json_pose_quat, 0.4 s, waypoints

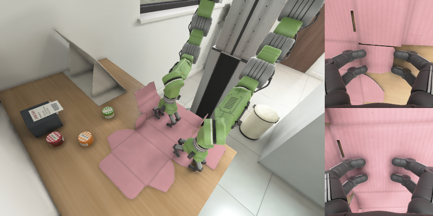R 534 -52 1, 1 0 -100, 1 100 0, 47, tips 18 -31 131, 18 31 130, -18 31 131, -18 -31 130. L 642 147 3, 0 -17 -99, 0 99 -17, 49, tips 19 34 131, 18 -31 131, -18 -31 131, -18 34 131. Base. Camera 981 201 619, -59 -37 -72, -63 77 11
{"right": {"position": [0.534, -0.052, 0.001], "rotation": [0.006, 0.005, 1.000, 0.002], "gripper": 0.047, "thumb": [0.018, -0.031, 0.131], "index": [0.018, 0.031, 0.130], "middle": [-0.018, 0.031, 0.131], "ring": [-0.018, -0.031, 0.130]}, "left": {"position": [0.642, 0.147, 0.003], "rotation": [0.001, 0.001, 0.996, -0.084], "gripper": 0.049, "thumb": [0.019, 0.034, 0.131], "index": [0.018, -0.031, 0.131], "middle": [-0.018, -0.031, 0.131], "ring": [-0.018, 0.034, 0.131]}, "base": [0.000, 0.000, 0.000]}

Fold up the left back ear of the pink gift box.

{"right": {"position": [0.529, -0.053, -0.015], "rotation": [-0.001, 0.006, 1.000, 0.002], "gripper": 0.061, "thumb": [0.018, -0.032, 0.133], "index": [0.018, 0.044, 0.135], "middle": [-0.018, 0.031, 0.132], "ring": [-0.018, -0.034, 0.133]}, "left": {"position": [0.643, 0.140, 0.011], "rotation": [-0.002, 0.002, 0.999, -0.043], "gripper": 0.035, "thumb": [0.019, 0.028, 0.131], "index": [0.018, -0.030, 0.131], "ring": [-0.018, 0.031, 0.131]}}
